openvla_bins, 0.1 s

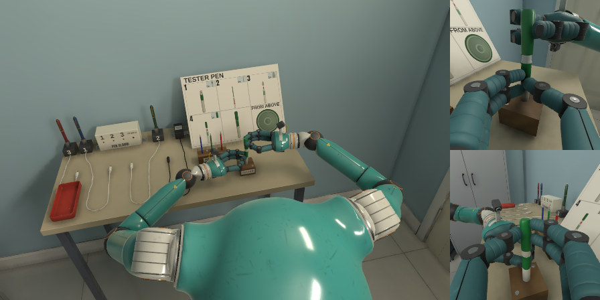R 85 -28 1195, -100 2 9, 6 -63 77, 8, tips 0 -12 143, 12 13 146, -12 13 147. L 66 27 1230, 87 -31 39, 50 52 -70, 0, tips 0 6 141, 12 -8 144, -12 -8 144. Base. Camera 863, -6 -78 -62

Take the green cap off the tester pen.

128 128 128 128 128 128 0 128 128 128 128 128 128 128 128 128 128 128 128 128 128 128 31 128 139 131 128 119 130 128 119 130 128 128 128
